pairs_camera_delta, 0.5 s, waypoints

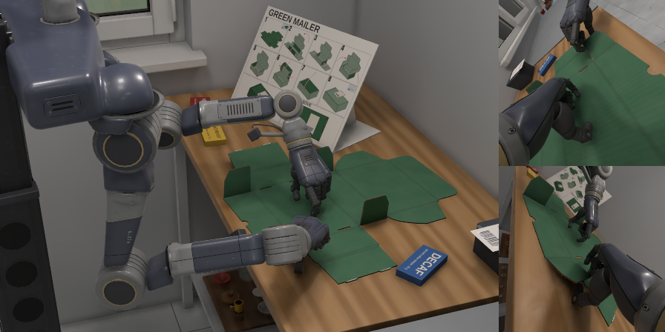R 117 183 1603, 20 63 75, 29 -77 57, 28, tips 15 17 106, 16 76 107, 6 43 74, -10 40 66, -21 39 59. L 128 94 1763, 2 86 50, -43 -45 79, 40, tips 15 -9 115, 15 -85 116, 6 -44 74, -10 -40 66, -21 -39 60. Base. Camera 1769, 0 -87 -50

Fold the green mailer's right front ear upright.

R: position x=-17 y=-54 z=+18 rotation rx=+0.6 ry=+0.0 rz=+7.7 grip=+1 thumb thumb_x=+0 thumb_y=+0 thumb_z=+0 index index_x=+0 index_y=+0 index_z=+0 middle middle_x=+0 middle_y=+0 middle_z=+0 ring ring_x=+0 ring_y=+0 ring_z=+0 little little_x=+0 little_y=+0 little_z=+0 | L: position x=-1 y=+11 z=+6 rotation rx=-0.2 ry=-0.2 rz=+0.5 grip=-15 thumb thumb_x=-1 thumb_y=-4 thumb_z=+1 index index_x=+0 index_y=+0 index_z=+1 middle middle_x=+0 middle_y=+0 middle_z=+0 ring ring_x=+0 ring_y=+0 ring_z=+0 little little_x=+0 little_y=+0 little_z=+0
